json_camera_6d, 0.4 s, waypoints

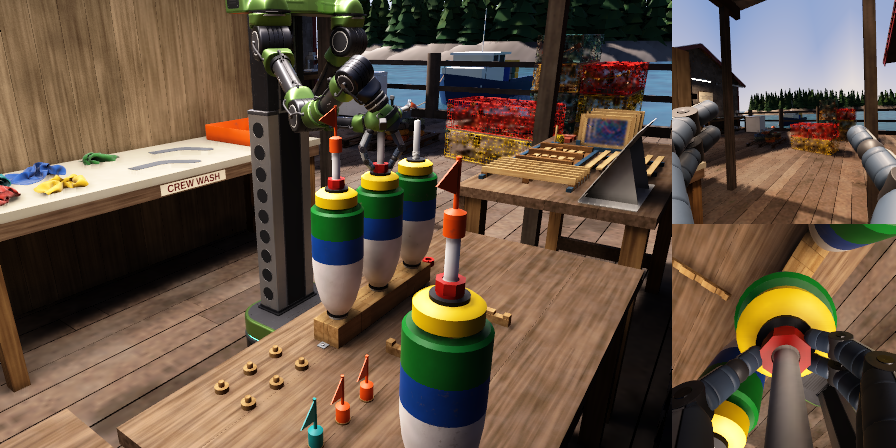R 118 -158 1338, 1 94 34, -100 2 -3, 32, tips 0 -24 145, 12 25 146, -12 25 146. L 265 -553 2286, 21 -67 72, 98 17 -14, 108, tips 0 63 145, 12 -62 147, -12 -62 146. Base. Camera 726, -1 -94 -34
{"right": {"position": [0.118, -0.158, 1.338], "rotation": [0.034, 0.335, -0.942, -0.999, 0.020, -0.029], "gripper": 0.032, "thumb": [0.000, -0.024, 0.145], "index": [0.012, 0.025, 0.146], "middle": [-0.012, 0.025, 0.146]}, "left": {"position": [0.265, -0.553, 2.286], "rotation": [0.027, -0.728, -0.685, 0.977, 0.165, -0.137], "gripper": 0.108, "thumb": [0.000, 0.063, 0.145], "index": [0.012, -0.062, 0.147], "middle": [-0.012, -0.062, 0.146]}, "base": [0.000, 0.000, 0.000]}

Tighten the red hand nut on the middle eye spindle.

{"right": {"position": [0.118, -0.158, 1.338], "rotation": [-0.040, 0.333, -0.942, -0.999, -0.005, 0.041], "gripper": 0.015, "thumb": [0.000, -0.002, 0.137], "index": [0.012, 0.006, 0.140], "middle": [-0.012, 0.008, 0.142]}, "left": {"position": [0.265, -0.553, 2.287], "rotation": [0.027, -0.728, -0.685, 0.977, 0.165, -0.137], "gripper": 0.108, "thumb": [0.000, 0.064, 0.145], "index": [0.012, -0.062, 0.146], "middle": [-0.012, -0.062, 0.146]}, "base": [0.000, 0.000, 0.000]}
